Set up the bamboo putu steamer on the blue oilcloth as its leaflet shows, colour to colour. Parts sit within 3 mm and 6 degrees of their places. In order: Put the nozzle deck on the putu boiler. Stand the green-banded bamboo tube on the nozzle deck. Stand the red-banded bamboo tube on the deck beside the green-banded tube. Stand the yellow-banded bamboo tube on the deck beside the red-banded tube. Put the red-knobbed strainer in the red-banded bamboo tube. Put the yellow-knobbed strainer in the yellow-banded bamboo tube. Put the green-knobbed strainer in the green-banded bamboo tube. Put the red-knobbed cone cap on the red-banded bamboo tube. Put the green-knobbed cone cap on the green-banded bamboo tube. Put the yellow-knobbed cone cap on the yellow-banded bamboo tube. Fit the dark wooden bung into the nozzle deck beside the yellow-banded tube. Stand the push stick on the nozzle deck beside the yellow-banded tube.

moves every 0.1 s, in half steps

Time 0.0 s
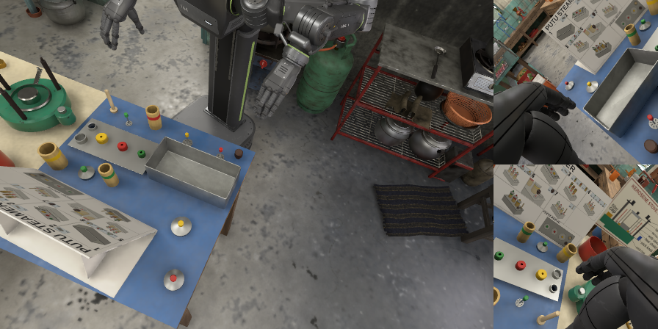C557 R435627426500600500439500421080t513490603i518589604m503590605r489590602l476588586e406564505 L532630382500600500561500579081t513510603i518411604m503410605r489410602l476412586e596603453

R501498503 L501498503
hold
Li501500500r500509501l500502501
Lm501500500r500536496l502520506
Li502500500m502500500r502554473l505545497
Lr502544457l506552473
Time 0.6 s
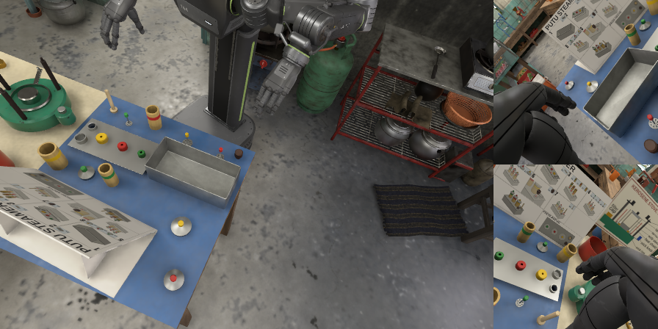C557 R435627426500600500439500421080t513490603i518589604m503590605r489590602l476588586e406564505 L532630382500600500561500579081t513510603i519411604m504411605r489446597l478434591e596603453

Lr502521462l504533460
Ll502511468
Ll500500488
Lr500500498l501500498
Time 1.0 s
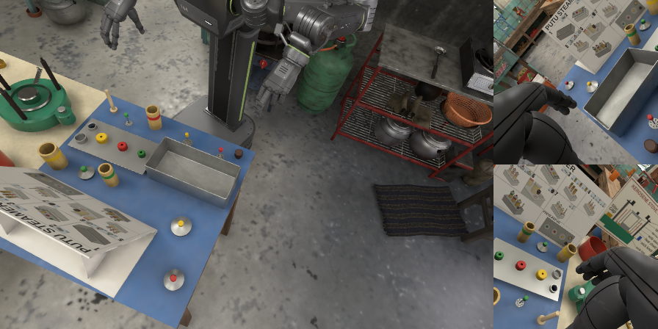C557 R435627426500600500439500421080t513490603i518589604m503590605r489590602l476588586e406564505 L532630382500600500561500579081t513511603i520411604m505411605r491467559l482468552e596603453

Lr500500498l500500498
Ri501500500r500491501l500498501
Rm501500500r500464495l502480506 Lr500500498
Ri502500500m502500500r502446473l505455497
Rr502456456l506448473
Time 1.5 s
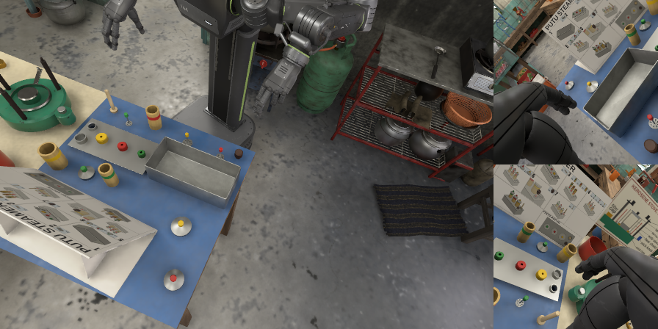C557 R435627426500600500439500421080t513490603i519589604m505590605r490543588l479554589e406564505 L532630382500600500561500579081t513511603i520411604m505411605r491467557l482468550e596603453

Rl503467461 Lr500499499
Rl502489470
Rl500500486
Rr500501496l501500495
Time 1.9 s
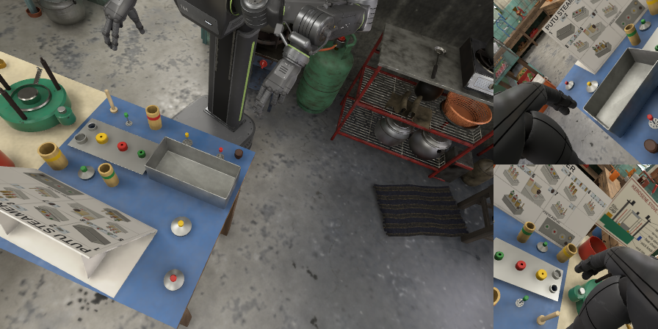C557 R435627426500600500439500421080t513489603i520589604m505590605r491533559l482532552e406564505 L532630382500600500561500579081t513511603i520411604m505411605r492466556l482468550e596603453

Rl500501497 L496500502
Rr500501497l500500499 L488508496502504504500
Rl500500499 L471520485503508509500e494526467
L448536469506514516500e486546439
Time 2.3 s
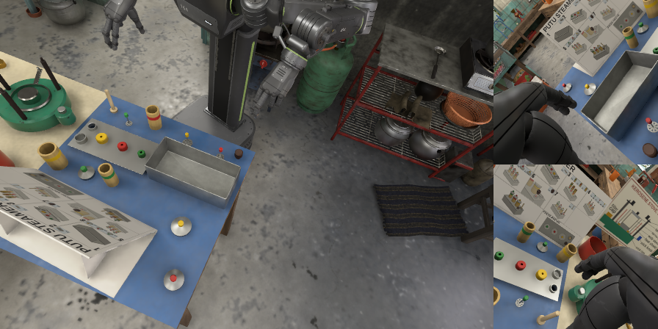C557 R435627426500600500439500421080t513489603i520589604m505590605r491534556l482533550e406564505 L530632381497600502563500578081t513511603i520411604m505411605r492466556l482468550e596604451

R499500502 L418552457510520521500e474564411
L383564448512528525500e455572386
L346574449513536524500e434574367
L312576455511542520500
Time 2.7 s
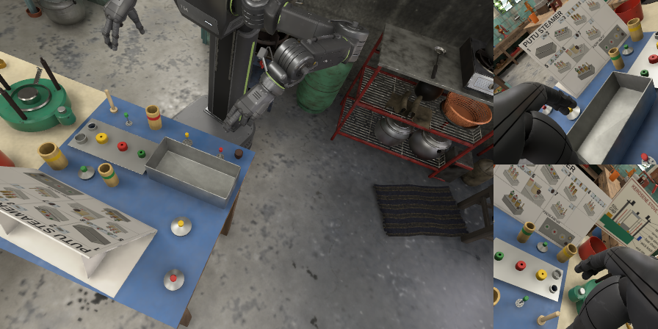C557 R435627426500600500439500421080t513489603i520589604m505590605r491534556l482533550e406564505 L511642373486598510574504567081t513511603i520411604m505411605r492466556l482468550e590615435

Re502500497 L283574469505548513500e379552352
L266566486500550507500e355536358
Re502500497 L262556503493552500500e338508373
Re501500498 L271544518486550493500e330486391
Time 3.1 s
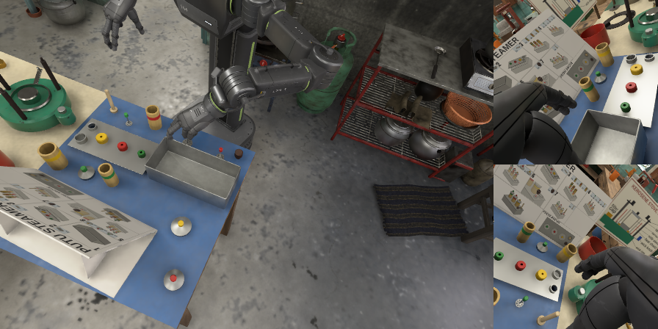C557 R435627425500600500439500421080t513489603i520589604m505590605r491534556l482533550e406563505 L476653370486598516589506545081t513511603i520411604m505411605r492466556l482468550e570622413

L291534528480548486500e328468415
L317524531477542484500e341458438
L353514529474534485500e363458459
L390508526475526487500e391458475
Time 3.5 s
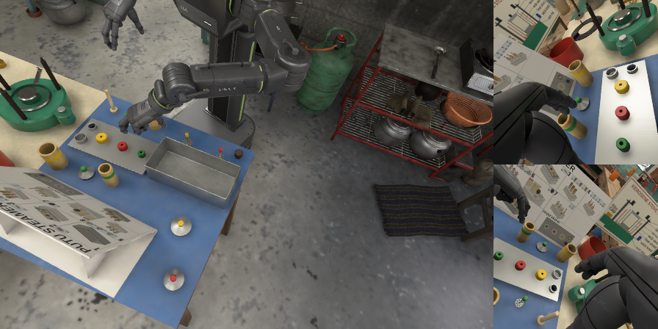C557 R434627426500600500439500421080t513489603i520589604m505590605r491534556l482533550e406564505 L449657374497600507597502524081t513511603i520411604m505411605r492466556l482468550e545617402

L426504519481518492500e426468487
L458502512489510495500
hold
hold
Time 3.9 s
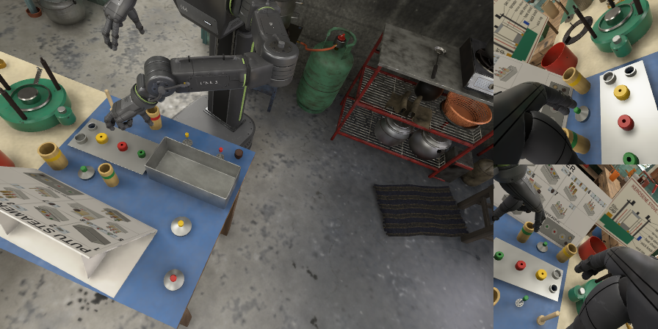C557 R435627426500600500439500421080t513489603i520589604m505590605r491534556l482533550e406563505 L442657375500600501598500518081t513511603i520411604m505411605r492466556l482468550e536613400

L498498503
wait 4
L501496506
hold
hold
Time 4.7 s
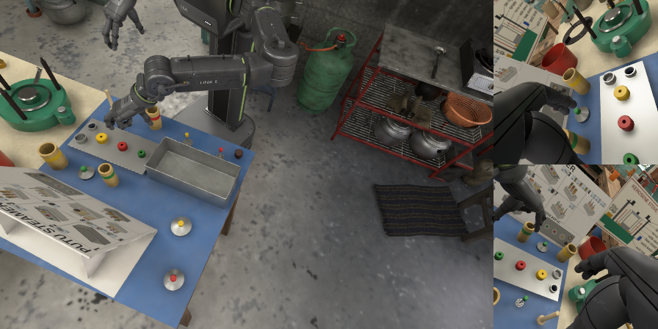C557 R435627426500600500439500421080t513489603i520589604m505590605r491534556l482533550e406563505 L441657375500600501598500518081t513511603i520411604m505411605r492466556l482468550e536612400

L499498504
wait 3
R507502505499502494500
R518506505501504481500
R538512505500510461500e486512495
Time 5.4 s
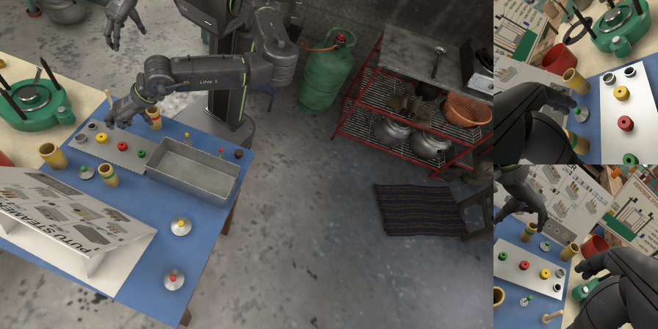C557 R436628426505600500438503422080t513489603i520589604m505590605r491534556l482533550e406564505 L441657375500600501598500518081t513511603i520411604m505411605r492466556l482468550e536612400

R560516505503518439500e482516495
R583514504504528417500e477520491
R604502501507538395500e470526491
R617480496512550374500e462534491
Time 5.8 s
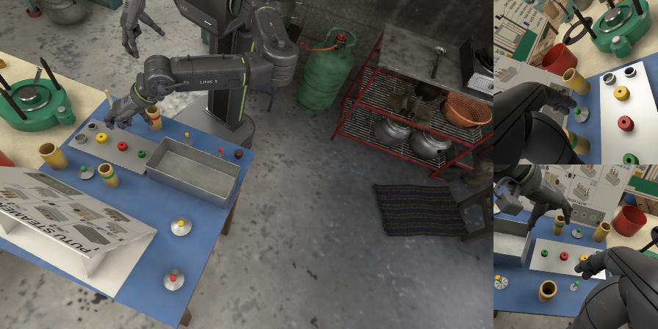C557 R451630426547588498435533432080t513489603i520589604m505590605r491534556l482533550e403566504 L441657375500600501598500518081t513511603i520411604m505411605r492466556l482468550e536612400

R622452485518564354500e455542491
R612418468525578337500e451548490
R584386449534592324500e448554491
R541362426547604313500e444560493
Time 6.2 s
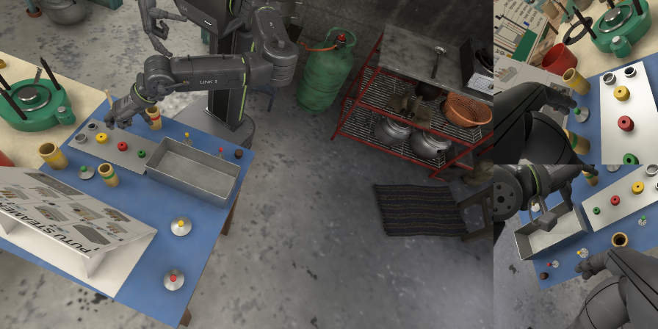C557 R470616420593525474466586462080t513489603i520589604m505590605r491534556l482533550e396572502 L441657375500600501598500518081t513511603i520411604m505411605r492466556l482468550e536612400

R485354406560612305500e443566494
R423366390572618299500e443570497
R362398382581622296500
R313448387591624295500
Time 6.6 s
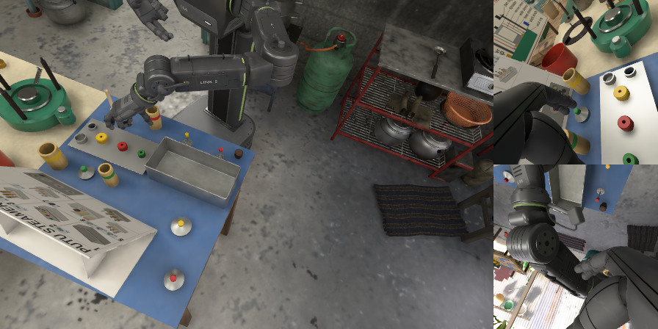C557 R458593401546462420554584492080t513489603i520589604m505590605r491534556l482533550e388581502 L441657375500600501598500518081t513511603i520411604m505411605r492466556l482468550e536612400

R282506404597624297500e449576503
R272566432600622304500e452576506
R283618466603618313500e457572509
R311656502602612325500e462572510
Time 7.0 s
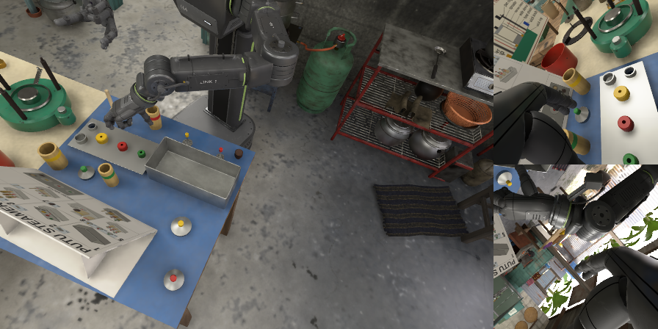C557 R421604389464510407593507464080t513489603i520589604m505590605r491534556l482533550e381592503 L441657375500600500598500518081t513511603i520411604m505411605r492466556l482468550e536612400

R347674538601606341500e466570510
R388676563599598357500
R427664581593586373500
R460644589586574390500
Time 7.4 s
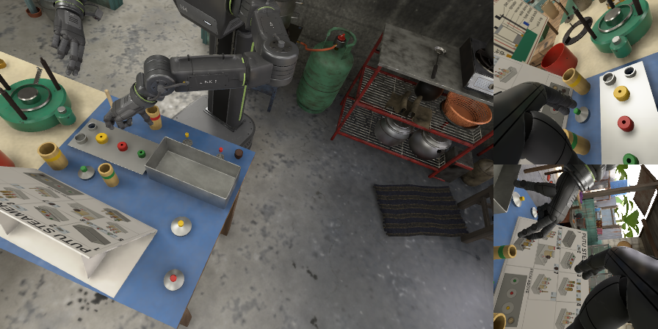C557 R403632399463580453554478419080t513489603i520589604m505590605r491534556l482533550e376602506 L441657376500600501598500518081t513511603i520411604m505411605r492466556l482468550e536612400

R484618589578562408500
R497590581567550425500
R506564568554538443500
R506542551540526460500
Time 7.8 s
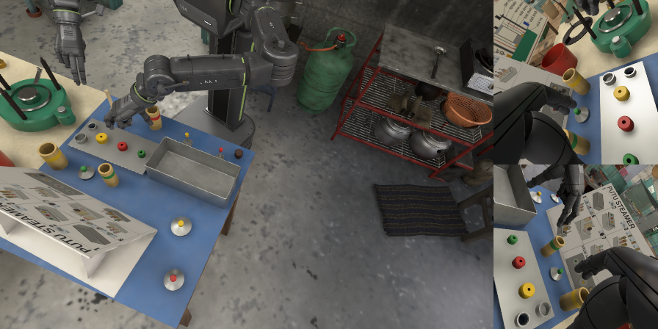C557 R403648412493599492523494403080t513489603i520589604m505590605r491534556l482533550e373607508 L441657376500600501598500518081t513511603i520411604m505411605r492466556l482468550e536612400

R506524533524516476500
hold
hold
hold
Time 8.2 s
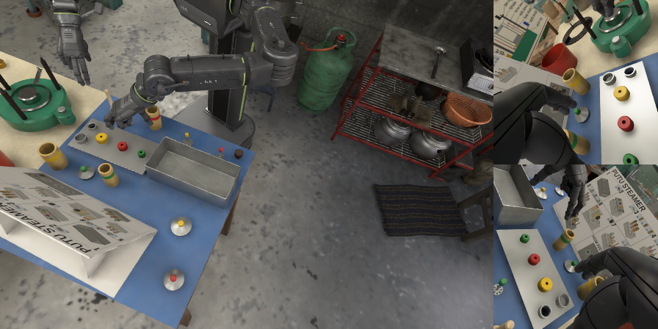C557 R404650415500600500518500402080t513489603i520589604m505590605r491534556l482533550e373609508 L441657376500600501598500518081t513511603i520411604m505411605r492466556l482468550e536612400

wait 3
R501498503
R502498504
hold
hold
R501498503
hold
hold
R503508492t500501500i500497501m500499500 L501514503t500495501i500508501m500505500
R505522479t500510503i500492503m500495501r500500499 L501534503t500490501i500513501m500511500
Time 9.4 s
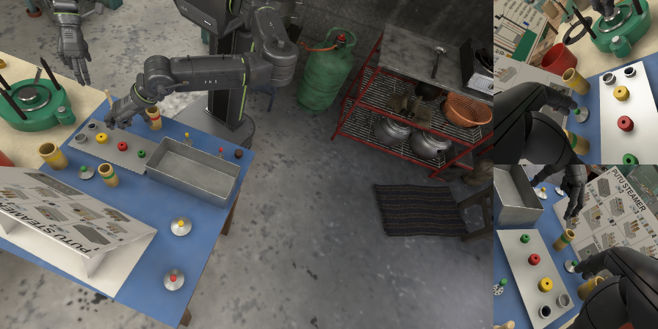C557 R404650415500600500518500402080t513490603i520587605m505589605r491534556l482533550e373609508 L441658376500600500598500518081t513508604i520416605m505413605r492466556l482468550e536612400

R507542461t500502501i500496501m500498500r501500500 L501564503t500489501i500514501m500512500
R510558444t500505501i500496500m500494500r501500500 L499586502t500487500i500511500m500512500
R513572429t500503500i500500499m500497500r500500501 L499600502497502501500t500488500i500511500m500512500
R514582420t500507500i500499499m500494500r499500500 L499602502t500489500i500504500m500511500
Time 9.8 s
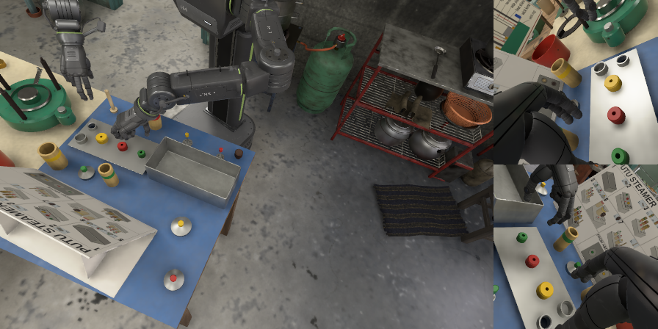C557 R405659405500600500518500402072t513496605i519579607m505584606r492534556l482533550e376613501 L441671375500600500598500518050t513493604i520431606m505429605r492466556l482468550e535617400

R515590415t500508500i500496498m500490500 L501586503t500494500i500504500m500505500e491534496
R517592417499500502500t500507499m500489500 L502566504t499500500i500500499m500501500e490522498
R515590425t500506499i501506499m500496500 L502538504t501488499i500508499m500505499r500500499l500499499
R512582438t500502500i501512499m500496500 Lt500499500i500502500m500502500l500499500
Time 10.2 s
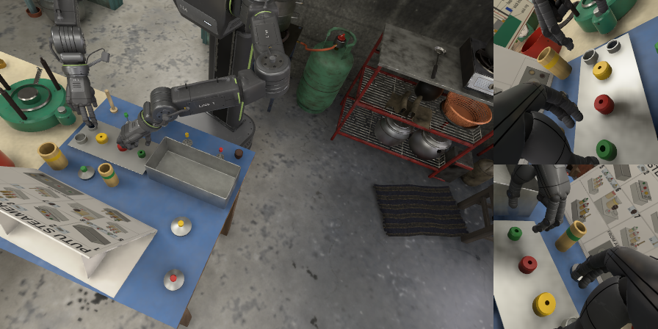C557 R407673392500600501518501402059t513505605i520581606m505574606r491534555l482532550e384621489 L441681375500600499599500517037t513485604i520436605m505434605r492466555l482467550e534622399

R509566455t500503500i500502500 L501506503t501489499i500506500m500506499l500500499
R505550472t501519498i499484500m500489498r500500498l500501499 Lt500503500i500498500m500499500l501500500
R504532488t500501500i500498500m500499500r501500500l501500500 Li500498500
Ri500499498 Lr500500501
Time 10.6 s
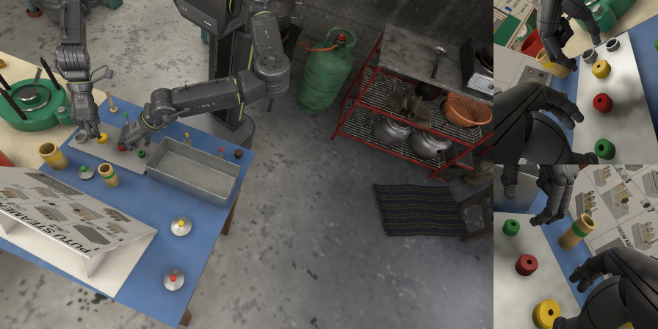C557 R408681388500600501518501402046t513514605i520576607m505568605r492534555l482533549e390628483 L441682375500600499599500517037t513485604i520435605m505435605r492466555l482467550e534622399

Ri501499498r500500501
R499500502i500494499m500502500
Lt500501500
hold
R501500503 L501500503
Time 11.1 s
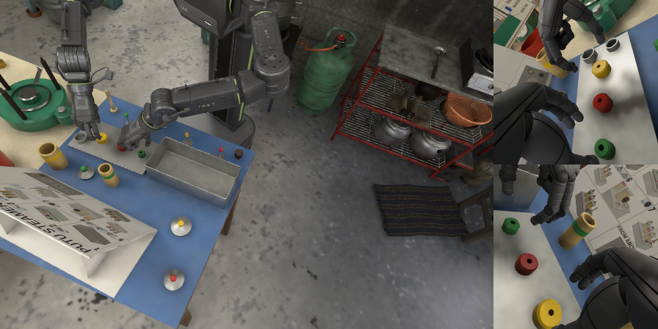C557 R408682387500600500518500402052t513507605i520572605m505572605r492534555l483533550e391628483 L441682375500600499599500517040t513487604i520435605m505434605r492466556l482467550e534622399

R501512503 L501512503
R501528503t500501500i500498500m500497500 L501528503t500497500i500503500m500502500
R499546502t500502500i500499500m500498500 L499544502t500496500i500502500m500501500r500500499
R499554502t500511499i500495500m500494499r500500498l500501499e514528490 L499554502t501488498i500505499m500505499r500500498l500500499
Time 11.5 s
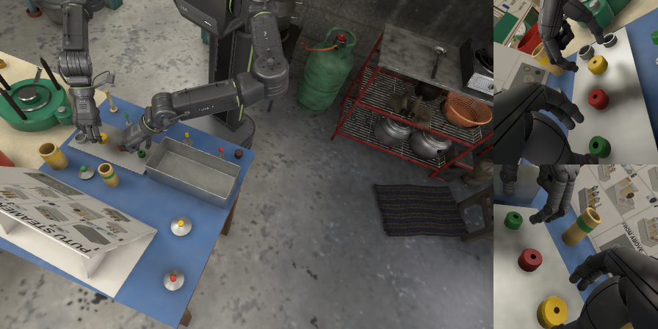C557 R408687387500600500518500402049t513508605i520571605m505570605r492534555l483533550e391630483 L441687375500600499599500517035t513484604i520437605m505436605r492466555l482467550e534623399

R499554502t500503500i500496500m500496500r501500500l500500501 L501552503t500497500i500503500m500504500r500500499l500500501
R501544503t500499500i500499500m500499500r500500501 L501544503t500495499i500503500m500503500l499500500
R501528503t500509498i500494499m500494499r500500499l500500499 L501528503t501486497i499508499m500507499r500500498l500500499
Rt500501500i500499500m500499500r499500500l500500499 L501514503t499500500i500501500m500501500r500500501l501500500
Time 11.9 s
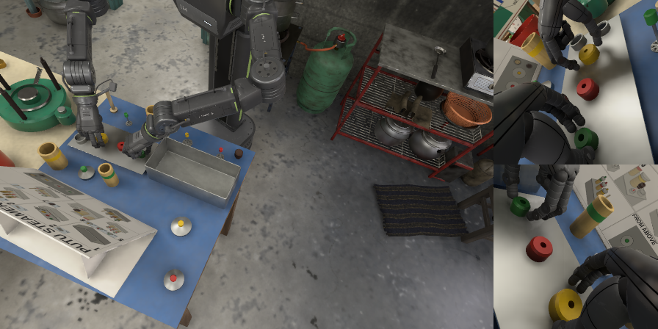C557 R408693387500600500518500402037t513514604i520565605m505564605r492534555l482533550e393634482 L441693375500600499599500517020t513476603i519443604m505442604r492466554l482467549e533627399

Rl500501500 Lt500491498i500504499m500504499r500500499l501500499
R501502503i500498500m500499500r500500501l500500501 Lt500506501i501497501m500500501r500500502l500500501
Ri500495500m500495500 Lm500503501
Lt500500501i500500501m500500501r500500501
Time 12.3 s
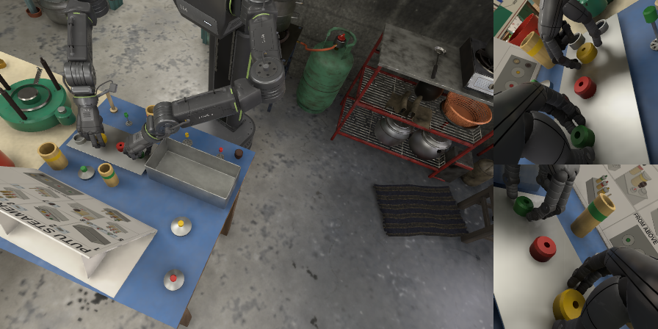C557 R408694387500600500518500402036t513513605i520562605m505562605r492534555l482533550e393634482 L441694375500600499599500517025t513479604i520441605m505443605r492466555l482467550e532627399

Ri500495500m500496500 Lt501486497i499507498m500505498r500500498l500500499
Ri500495500m500496500 Lt502475491i498513496m500510495l501500498
Ri500495500m500496500 Lt503473489i498514496m499513495r500500497
Ri500495500m500501500 Lm499513495l501500498
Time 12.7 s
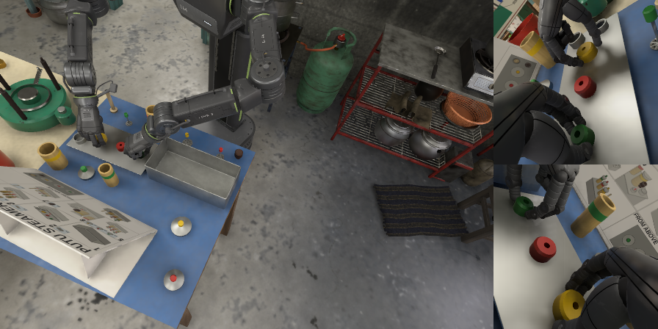C557 R408694387500600500518500402032t513513605i520557605m505558605r492534555l482533550e393634482 L441694375500600499599500517016t513473603i519444605m505445604r492466553l482467548e532627399

Ri500495500m500501500 Lr500500498l501500498
Rt500502500i500499500m500499500 Li499514496r500500498
R499498504t501511499i499496499m500495499r500500499l500500499 Lr500500498l500500498
Rt501516497i499494498m500492498r500500497l501500498
Rt501517497i499492498 Lr500500498l500500498
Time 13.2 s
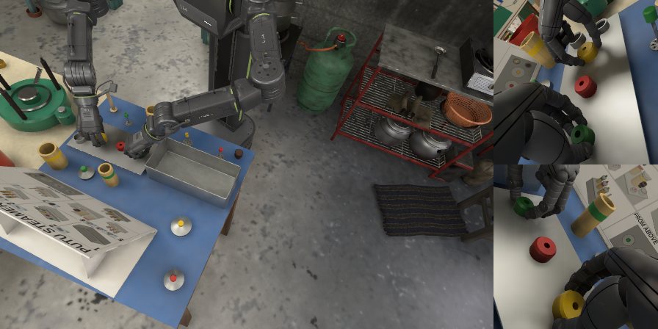C557 R408694387500600500518500402028t513515605i520555606m505557605r492534554l482533549e393634482 L441694375500600499599500517015t513473603i521445605m504445604r492467550l482467546e532627399

Rt501518496i499491497m500492497l501500498
Rt501520495i498489496m500490496r500500498l501500498
Rr500500498 Lr500499499l500499499
Rt501521495r500500498l500500498
Rr500500498l500500498
hold
Rt501522494m499489496r500500498l500500498 Lt502476490r499499499l500499499
Rt501523494r500501498
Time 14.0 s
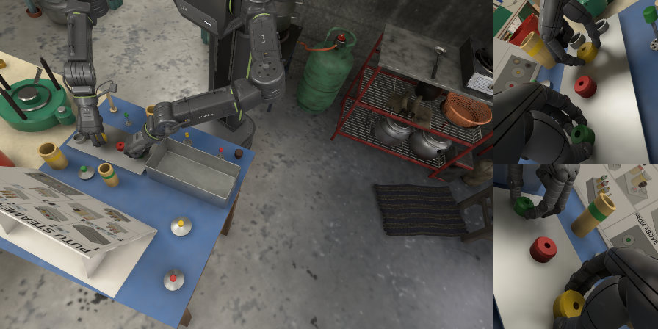C557 R408694387500600500518500402027t513516605i520554605m505557605r492534549l482533544e393634482 L441694375500600499599500517015t512473603i521445605m504445604r491465548l482465543e532627399

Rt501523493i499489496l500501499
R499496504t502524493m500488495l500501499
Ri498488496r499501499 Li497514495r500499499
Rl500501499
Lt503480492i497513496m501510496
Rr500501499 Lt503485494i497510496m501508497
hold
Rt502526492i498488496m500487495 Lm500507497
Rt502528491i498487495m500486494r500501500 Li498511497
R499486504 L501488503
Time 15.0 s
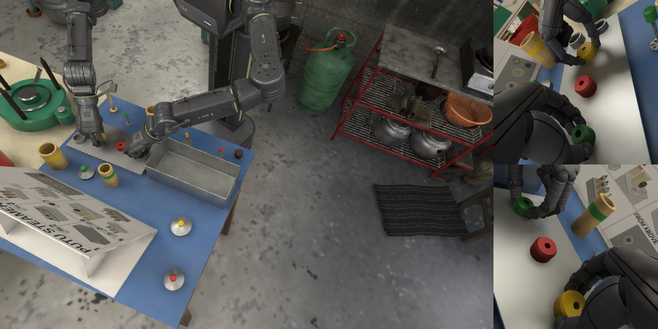C557 R408694387500600500518500402026t513517604i520554605m505557605r492536547l482535543e393634482 L441694375500600499599500517016t513473603i519444605m505445604r491464547l482465543e532627399

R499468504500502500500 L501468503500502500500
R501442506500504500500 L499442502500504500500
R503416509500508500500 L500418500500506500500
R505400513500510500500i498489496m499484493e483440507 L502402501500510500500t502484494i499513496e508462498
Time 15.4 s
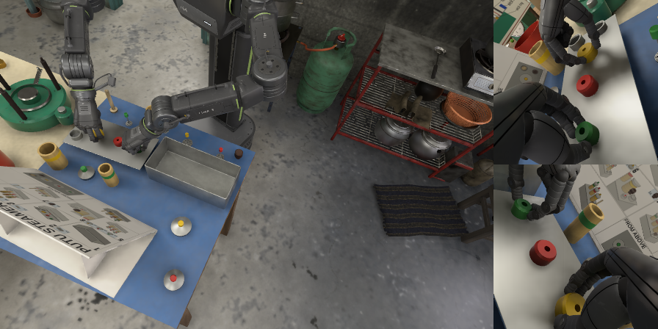C557 R409686387500600500515500401016t515524603i519548603m506557605r492536547l482535543e391631483 L441685375500600499599500515011t513469602i519441605m505450602r491464547l482465543e533625399

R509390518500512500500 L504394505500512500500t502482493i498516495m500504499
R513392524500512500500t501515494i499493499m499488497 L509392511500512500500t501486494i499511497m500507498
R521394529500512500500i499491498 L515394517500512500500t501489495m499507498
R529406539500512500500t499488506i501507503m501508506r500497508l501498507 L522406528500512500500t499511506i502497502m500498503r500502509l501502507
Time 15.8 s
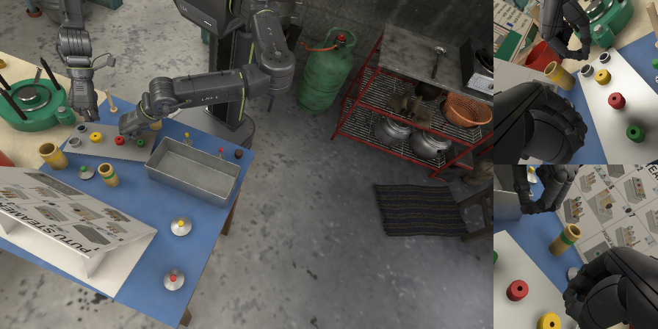C557 R411669391500600500509500400000t514538600i519544603m504542601r492536547l482535543e388620485 L443669376500600499600500509000t514458599i519452603m505455602r491464547l482465543e536619400

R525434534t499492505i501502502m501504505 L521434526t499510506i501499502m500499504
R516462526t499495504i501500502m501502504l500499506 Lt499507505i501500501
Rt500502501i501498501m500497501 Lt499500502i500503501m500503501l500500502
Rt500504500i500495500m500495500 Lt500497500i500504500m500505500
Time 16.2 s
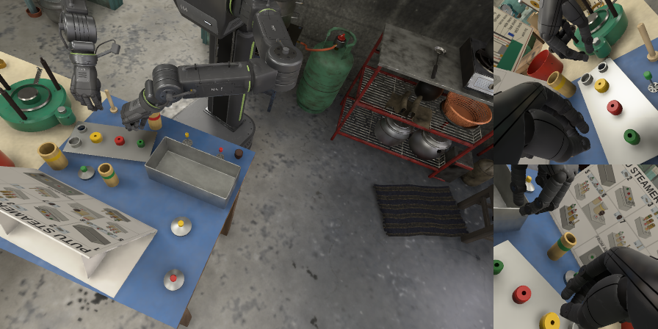C557 R413663394499600500506500400001t513532604i520546605m505545605r492533555l482533550e386615488 L445663379499600499600501506000t512466605i520452605m505454605r491466556l482467550e539616400

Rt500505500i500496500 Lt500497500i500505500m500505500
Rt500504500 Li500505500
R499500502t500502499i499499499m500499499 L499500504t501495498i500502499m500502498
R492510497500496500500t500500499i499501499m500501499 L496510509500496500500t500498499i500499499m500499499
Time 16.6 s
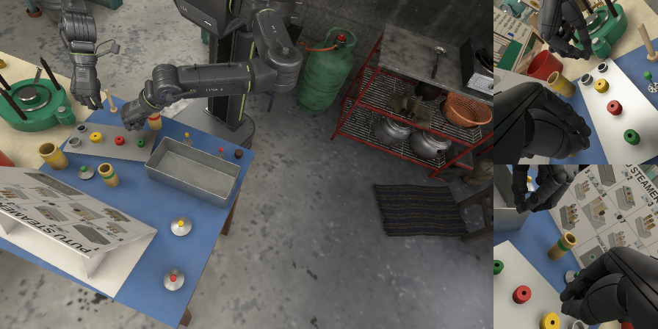C557 R413663394500600500506500400000t513534604i520543605m505543605r492533555l482533550e386615488 L445663379499600499600501506000t513464604i520456605m505457605r491466556l482467550e539616400

R482526490500490500500 L489526516500490500500t500500499i500499499
R471546482500482500500t500493500i501508500m500508500 L480546525500480500500t500508500i500494500m500493500
R461564475498474499500t500496500i501504500m500505500 L474562531500474500500t500505500i500498500m500497500
R458574476498472499500t500492501i500509501m500509501 L473572532500472500500t500509500i500493500m500492500
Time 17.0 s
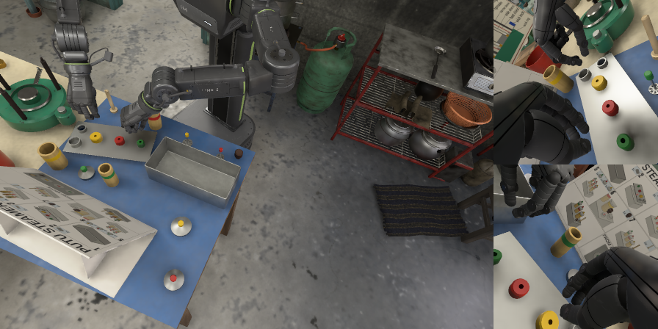C557 R409670391500600501516501401006t513530604i520548605m505548605r492533555l482533550e387620487 L442670382500600500599500516004t513469604i520452605m505452605r491466556l482467550e538617400

R460576477498474499500t500489500i500511500m500511500 L474572531500476500500t500512500i500489500m500489500
R470566484497480501500t500484500i500516500m500516500 L480564525500480500500t500516500i500484500m500484500
R482552490497486501500t500482500i500517500m500517500 L487550518500486500500t500514500i500486500m500487500
R491534496t500486500i500514500m500514500 L495532511
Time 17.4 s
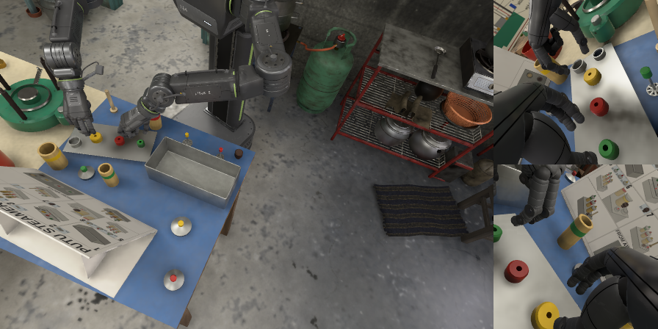C557 R404680388500600500527500404041t513513604i520566605m505566605r492533555l482533550e390629484 L439680385500600500596500526036t513485604i520436605m505436605r491466556l482467550e535621399

Ri500508500m500508500
L499504504500498500500
hold
hold
hold
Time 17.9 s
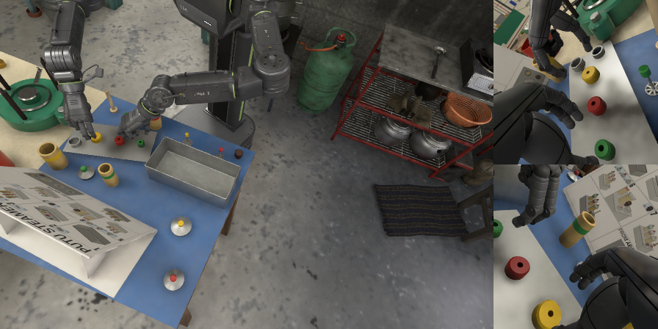C557 R404682387500600499528499404052t513507604i520572605m505572605r492533555l482533550e390631484 L439682385500600500596500527041t513487604i520434605m505435605r491466556l482467550e534621399

R499512504 L501514503e494502498
R499528504t500503500i500497500m500497500 L502530501t500497500i500502500m500502500e493506500
R499546504t500506500i500498500m500498500 L501548503t500495500
R501556503t501514499i499494500m500494499r500501498l500500498 L501556503t501488499i499505500m500505499r500500498l500500498
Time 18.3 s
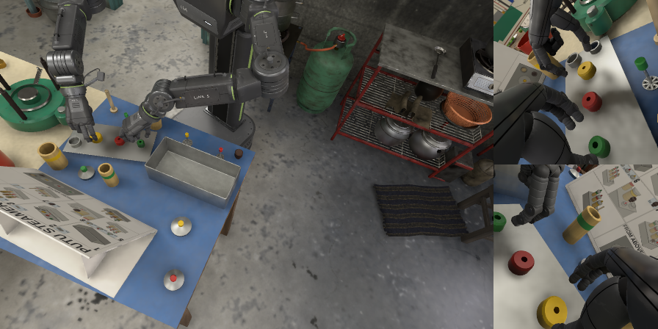C557 R404687388500600500527500404046t513511604i520570605m505570605r492533555l482533550e391632484 L439687385500600500596500528036t513484604i520436605m505436605r491466556l482467550e533622399

R501554503t500503500i500496500m500496500r500500501l501500500 L501554503t500497500i500504500m500504500r501500500l500500501
R501546503t500508499i500495499m500495499r500501500 L501546503i500500501m500500501r501500500l500500501
R501528503500500500500t499496501i500499500m500499501r500500501l500500501 L501530503t500492498i500504499m500505499r500500499l501500500
Lt500501500i500501500m500501500r499500500l501500500
